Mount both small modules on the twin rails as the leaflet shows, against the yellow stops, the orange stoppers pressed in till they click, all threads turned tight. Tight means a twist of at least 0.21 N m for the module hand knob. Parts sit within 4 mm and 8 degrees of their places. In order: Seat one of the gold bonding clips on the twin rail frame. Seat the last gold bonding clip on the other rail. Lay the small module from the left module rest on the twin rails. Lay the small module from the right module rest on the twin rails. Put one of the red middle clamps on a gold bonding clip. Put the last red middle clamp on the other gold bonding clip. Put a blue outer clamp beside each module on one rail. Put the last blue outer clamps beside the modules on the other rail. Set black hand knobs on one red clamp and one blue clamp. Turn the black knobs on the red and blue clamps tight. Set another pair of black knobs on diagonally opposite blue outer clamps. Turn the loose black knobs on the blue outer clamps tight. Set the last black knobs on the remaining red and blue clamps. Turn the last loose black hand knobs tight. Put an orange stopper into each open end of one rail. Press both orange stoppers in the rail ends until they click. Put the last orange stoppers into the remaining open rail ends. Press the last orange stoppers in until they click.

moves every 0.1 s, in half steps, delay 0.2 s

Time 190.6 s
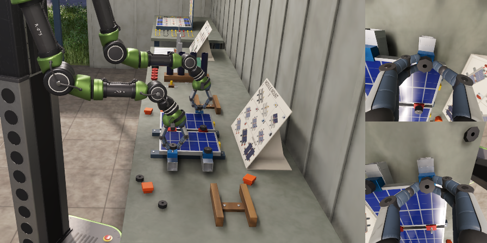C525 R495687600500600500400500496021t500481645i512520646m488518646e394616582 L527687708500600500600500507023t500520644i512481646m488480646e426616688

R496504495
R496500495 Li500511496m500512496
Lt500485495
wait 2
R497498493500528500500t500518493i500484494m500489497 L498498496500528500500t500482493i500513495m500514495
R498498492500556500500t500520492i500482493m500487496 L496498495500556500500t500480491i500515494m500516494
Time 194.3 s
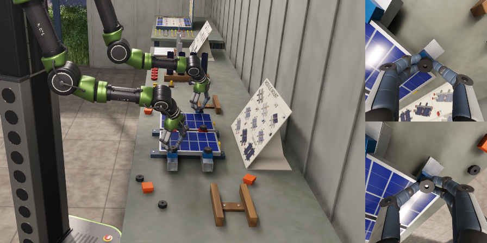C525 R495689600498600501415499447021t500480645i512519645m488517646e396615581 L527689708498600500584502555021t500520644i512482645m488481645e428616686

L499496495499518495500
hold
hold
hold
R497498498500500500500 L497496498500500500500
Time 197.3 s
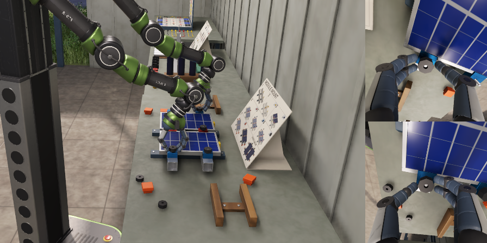C525 R495689599500600501591499541032t500475645i512524646m488524646e436593590 L526689707500600500410500457034t500526645i512475647m488475647e465596696

R495496497498356499500i500501500 L497496498498356499500
R497498498498356499500t500499500 L498496496498356499500
R499498497498356499500 L498496496498356499500
R499498497498356499500 L498498496498356499500
R499498497498358499500 L498498499498356499500
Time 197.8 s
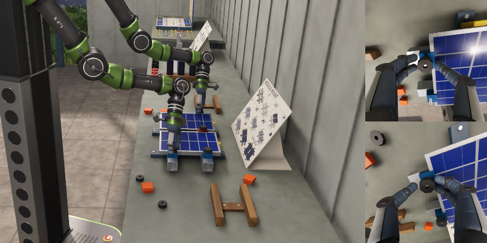C525 R495688599500600501509499600034t500474645i512525646m488525646e420604592 L527689707500600501493501400035t500526645i512475647m488474647e451605698

R498498499499358497500 L498498499498358499500
R498498499499378497500 L498496499499378497500
R498498499499404497500 L498498499501404498500
R499498497499440497500 L501498498501440498500
R498500499 L500498500501470498500
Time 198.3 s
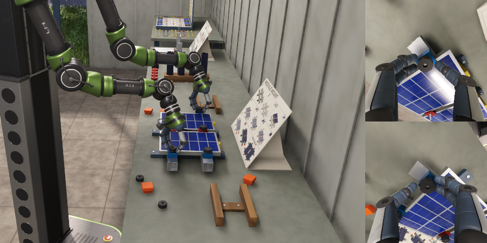C525 R495688599499600500422499562035t500473645i512525646m488525646e402613587 L527689707499600499580500440035t500526645i512475647m488474647e434614692

L500498500
hold
hold
hold
hold
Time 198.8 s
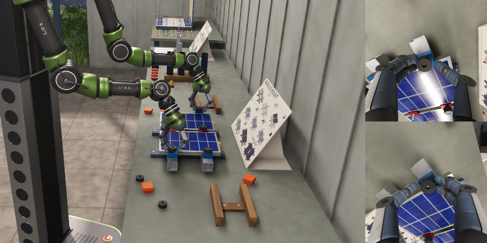C525 R496688599500600500411500546035t500473645i512525646m488525646e398614585 L527689707500600500590500456035t500526645i512475647m488474647e430615690

Rt500502500i500498500m500498500 L497498498500502500500t500498500i500503500m500503500
R498500499500504500500t500505500i500495500m500496500 L497498498500504500500t500495500i500505500m500505500
R498500499500508500500 L498498499500508500500i500505500
R498500499500516500500t500505500i500495500m500496500 L498498499500516500500t500495500i500505500m500505500
R497498498500538500500t500505500i500499500m500501500 L498498499500538500500t500495500i500501500m500505500
R497498498500562500500t500501500m500499500 L497498498500564500500t500500501m500502500
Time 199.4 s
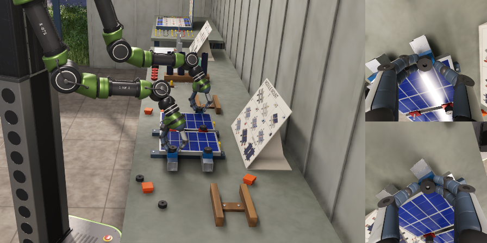C525 R495689599500600500413500549028t500478645i512522647m488523646e399614585 L527689707500600500589500454027t500522645i512478647m488479647e430615690

R498498499500594500500t500508497i500494498m500493498 L498498499500594500500t500492497i500508497m500505498
R497500501500618500500t500515494i500487496m500485496 L498498499500618500500t500484493i500516495m500511496
R498498499500634500500t500519491i500484494m500482494 L498498499500634500500t500477489i500521492m500516494
R498496499500642500500t500520491i500485494m500481493 L498496499498642499500t500479490
R498496499500644500500 L498496499498644499500i500521493m500516494
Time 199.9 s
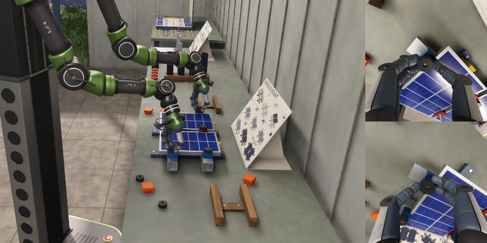C525 R495689599500600501454499589021t500482645i512518646m488522646e409610590 L526689707500600501548501412021t500519645i512479647m488482646e441611695

R498496499499644502500i500486495 L498494499497644501500
R501496498499642502500 L498494499499644502500
R501496498499642502500 L498494499499644502500
R501496498499642502500 L498494499499642502500
R499494497500644500500 L498494496501642503500
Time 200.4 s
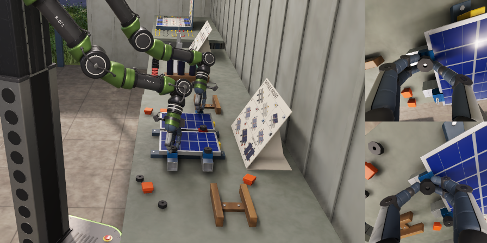C525 R494689600500600501553499585020t500482644i512518645m488521646e428598593 L526689707501600500449501414020t500519644i512480647m488483646e459601699

R500496496502644501500 L498494496502644501500
R500496496502644501500 L498494496502644501500
R500496496502644501500 L497494498502644501500
R500496496502644501500 L497494498502644501500
R500496496503644499500 L498494496502644501500
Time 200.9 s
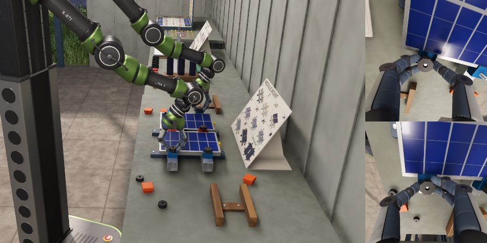C525 R494689600500600500600500508020t500482644i512517645m488521646e436593589 L526689708501600500401501489020t500519644i512480647m488483646e465596695

R499496495503644499500 L498494496502644501500
R499496495503644499500 L498494496503644499500
R499496495503644499500 L497494498503644499500
R499496495501644498500 L497494498504644498500i500519493m500513495
R497494493501644498500 L497494498504646498500
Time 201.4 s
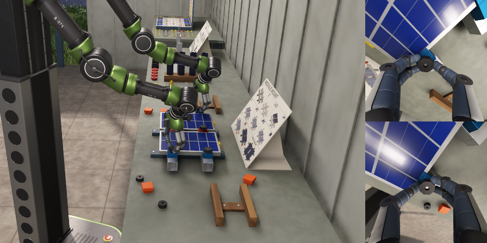C525 R495689601500600499558499418020t500481644i512517645m488521646e424603581 L527689708500600498440501580020t500519644i512480647m488484646e455605687

R496494495501646498500 L498494496504646498500
R496496495502644497500 L498494496502644497500
R496496495502638497500 L498494496502638497500
R496494495500632496500 L497494498502630497500
R497494498500614496500 L497494498502614497500
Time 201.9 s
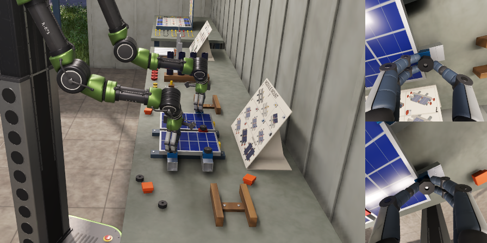C525 R496689600498600499458498409020t500481644i512516645m488520646e404613580 L527689708499600499540502592020t500520644i512480647m488484646e436614685

R497494498500592496500 L498494499500592496500
R498494499500562496500 L498492499500562496500
hold
hold
hold
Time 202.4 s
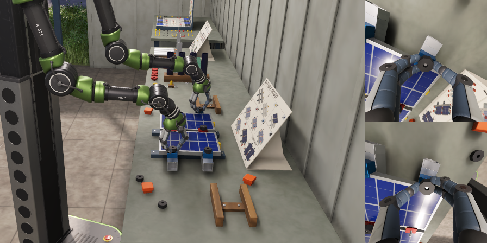C525 R496689600499600500406499467020t500481644i512516645m488520646e395616581 L527689707499600500593501536020t500519644i512480647m488484646e427616687

hold
Rt500517494i500491497m500486495
Rt500514495i500493498m500488496
hold
L497490501
Ri500491496m500486495
Rt500517493i500489495m500484494
Rt500519492i500487495m500483494 L499490502
Rt500520491m500482493
hold
Rt500517493i500488496m500483494
Rt500512495i500492497m500487495 L496496500500500500500
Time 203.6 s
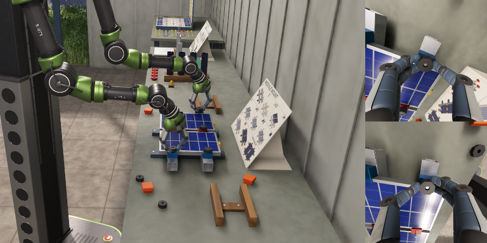C525 R496689600500600500405500469021t500481644i512517646m488521646e395616581 L527689707499600500594501533020t500519644i512480647m488483646e427616687

Lt500479491i500520492
hold
hold
L497498501
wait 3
R497494501500498500500t500510497i500494498m500490497 L497492501501498498500t500484494i500515494m500510496
R496494500500490500500t500503499i500498499m500496499 L497488501501492498500t500494498i500505498m500504499
R496494500500468500500t500499500i500501500m500501500 L498488503501470498500t500501500i500499500m500499500
R496496500500442500500t500498500i500502500m500502500 L496490502501442498500t500502500i500498500m500498500
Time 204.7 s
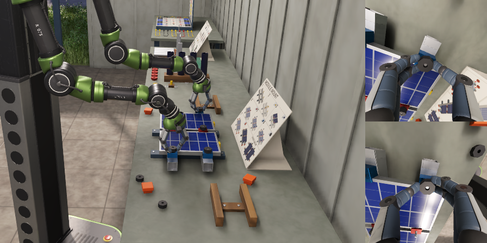C525 R496689600500600500405500468022t500481645i512518646m488522646e395616581 L527689707499600500594501535021t500520645i512480647m488483646e427616687

R496496500500412500500t500497500i500503500m500503500 L496492502501410498500t500503500i500497500m500497500
R496500500502388501500i500503500m500503500 L496496500500388500500t500504500i500497500m500498499
R495500501502372501500i500502500m500501500 L498498499500372500500i500497500
R497500501503362499500t500500499 L500498500500362500500
R498498499503358499500 L500498500503358499500t500500499
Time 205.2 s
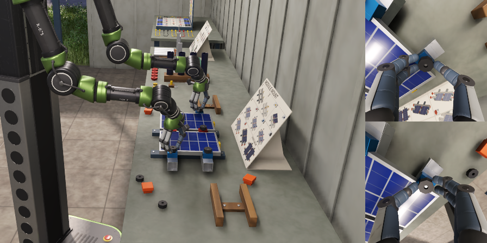C525 R495689600499600499435499424030t500476645i512521646m488525646e398615580 L526688708499600499564501577030t500524645i512476647m488479646e430615686

R498498499503356499500 L497496501502356501500t500499500i500499500m500498500
R496496500503356499500 L497496498502356501500t500501501m500497501
R496496500502356501500 L494496499502356501500
R496496500500356500500t500501500 L494496499501356503500
R494496499500356500500 L494496499499356502500t500501500m500499500
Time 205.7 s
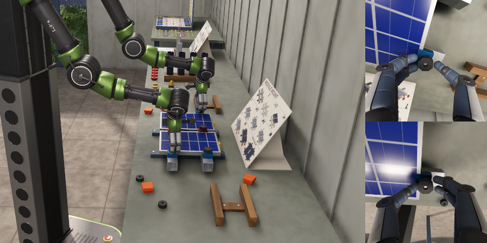C525 R495689600501600500532500405030t500476644i512522646m488525646e416608580 L527688708501600499466501594032t500525645i512474647m488476646e447609686

R494496499500358500500t500502500 L497496498499358502500m500499500
R494494499499358502500 L495496497499358502500
R497494498499358502500 L495494497499356502500
R495496497499356502500 L495494497499356502500
R495496497499356502500 L495494497500356500500
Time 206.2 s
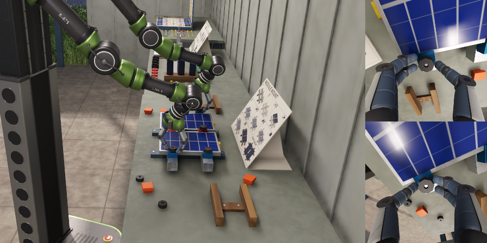C525 R495689599501600500598499480030t500476644i512522646m488525646e433596585 L526689707501600500402500518035t500526645i512474647m488475647e464598691

R495496497499356502500 L495496497500356500500
R495496497500356500500 L495496497498356499500
R497496498498356499500 L497496498498356499500
R497498498498356499500t500499500i500502500 L497496498498356499500
R497498498498356499500 L497496498498356499500
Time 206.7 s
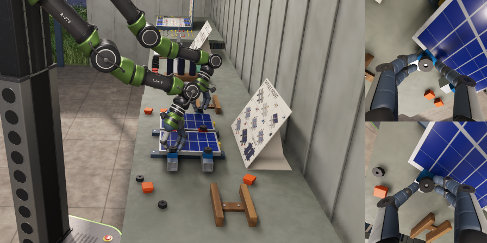C525 R495689599500600501558499581029t500477644i512523646m488525646e428599593 L527688707500600501444501417035t500526645i512474647m488475647e458601698

R498498496498356499500t500498500 L498496496498356499500
R498498496498356499500t500498501i500501500m500501500 L499498497498358499500
R499498497499356497500t500498501i500501500 L498498499498358499500
R498498499499358497500 L498498499498358499500
R498498499499378497500 L498498499499376497500
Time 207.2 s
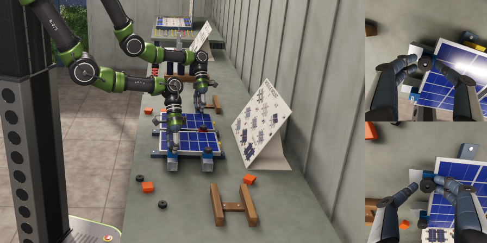C525 R495689599499600501468499595032t500475645i512524646m488525646e412608591 L527688707499600501534501406035t500526645i512474647m488475647e443610696

R498498499499404497500t500499500i500501500 L501496498499402497500
R499498497499440497500 L501498498501440498500
L500498500501470498500
R500498500501490498500
hold
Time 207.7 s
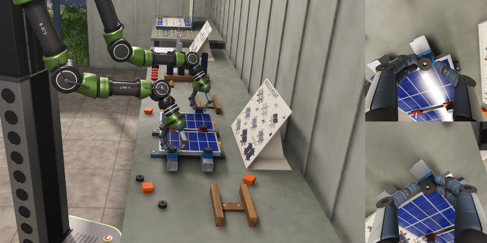C525 R496688599500600500412500547035t500473645i512525646m488525646e398614585 L527688707500600499590500456035t500526645i512474647m488475647e430615690

hold
hold
hold
L497498498
L497502498
hold
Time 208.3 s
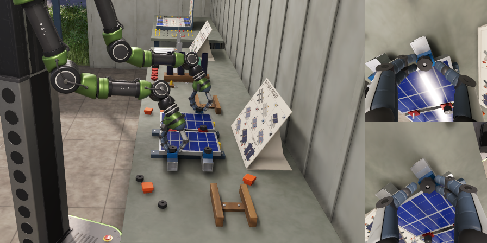C525 R496688599500600500411500546035t500473645i512525646m488525646e398614585 L527688707500600500590500456035t500526645i512474647m488475647e430615690

L497502498
hold
hold
R497500498500502500500t500505500i500493500m500492500 L497498498500502500500t500495500i500506500m500505500
R497500498500504500500i500491500m500491500 L497498498500504500500
R497500498500508500500i500496500m500496500 L497498498500510500500m500505500
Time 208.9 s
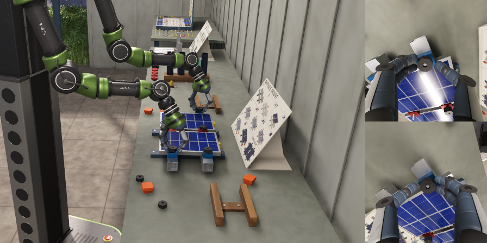C525 R496688599500600500411500546035t500473645i512525646m488525646e398614585 L527689707500600500590500456035t500526645i512474647m488475647e430615690

R498498499500516500500t500505500i500496500m500501499 L498498499500518500500t500495500i500501500m500505500
R498498499500538500500t500505500i500501500m500502499 L499498497500538500500t500495500m500505500
R498500499500562500500t500502500m500499500 L499498497500562500500t500496499i500505499m500503499
R498500499500594500500t500507497i500494498m500491498 L497498498500594500500t500488495i500513496m500510496
R497500498500620500500t500515493i500486495m500484496 L496498500500618500500t500481491i500519493m500516493
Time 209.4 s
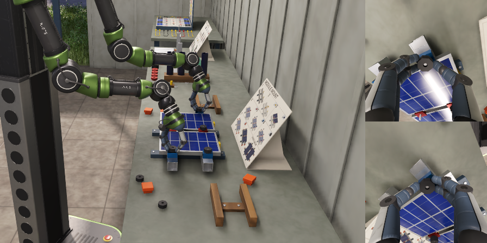C525 R495689599500600500419500558025t500480646i512520646m488524646e399614586 L527689707500600500583500444024t500520646i512478647m488480647e431615691

R498498499500636500500t500521490i500481493m500481494 L497498498500634500500t500482492i500517494m500515494
R498496499500642500500m500482494 L497496498500640500500m500514495
R498496499499642502500t500520491 L497496498498642499500t500481492i500518494m500516495
R498496499499642502500 L497496498497642501500t500479491i500520493m500517494
R498496499499642502500 L498496499499642502500
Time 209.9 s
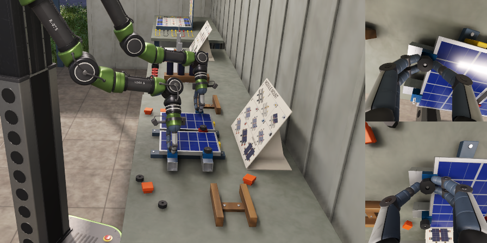C525 R495689599500600501494499600020t500482644i512518646m488520646e413608591 L526689707500600501509501400021t500519644i512480647m488482646e444609696

R498496499499642502500 L498496499499644502500i500519493
R498496499499642502500 L498496499502644501500
R499494497501644503500 L497496498502644501500
R499494497502644501500 L497496498502642501500
R499494497502644501500 L498494499502642501500
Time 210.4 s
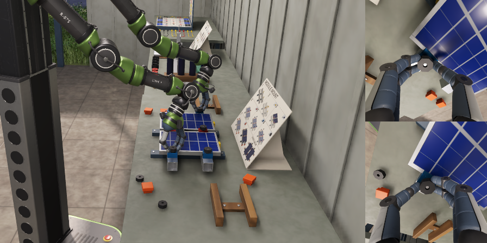C525 R494689600501600500588500548020t500481644i512518646m488520646e434594592 L526689707501600500413501451020t500519644i512481647m488482646e464597697

R499496497502644501500 L498494499502644501500
R499496497502644501500 L497496498502644501500
R499494497502644501500 L498496499502644501500
R499494497503644499500 L497496498503644499500
R500496496503644499500 L498494496503644499500
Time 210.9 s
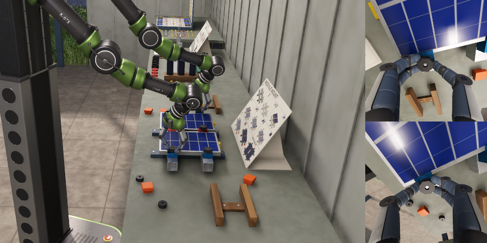C525 R495689600500600499586500449020t500481644i512518646m488520646e431598584 L526689708500600499413501549020t500519645i512481647m488482646e461600690

R498496496501644498500 L498494496504644498500
R498494496501644498500 L498496496503644499500
R498494496502644497500 L498496496502646497500
R498494496502646497500 L498494496502646497500
R498494496502644497500 L498494496502644497500
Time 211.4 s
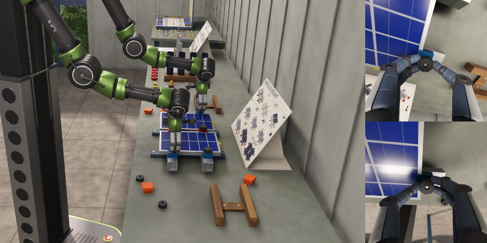C525 R495689600499600499499499400020t500481644i512517646m488519646e412610580 L527689708499600499498501600020t500519645i512481646m488483646e443611685

R498494496502638497500 L498494496502638497500
R498494496502632497500 L498494496500632496500
R498494496500614496500 L497494498500614496500
R499494497500592496500 L498494499501592494500
R498494499500562496500 L498494499501562494500
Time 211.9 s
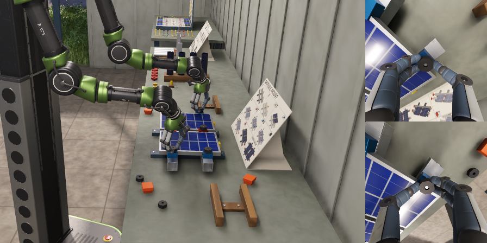C525 R495689600498600500421498439020t500480644i512517646m488519646e399614580 L527689707498600499577502563020t500520645i512481646m488483646e431615686

hold
hold
hold
hold
R498494499t500518493i500487495m500487495
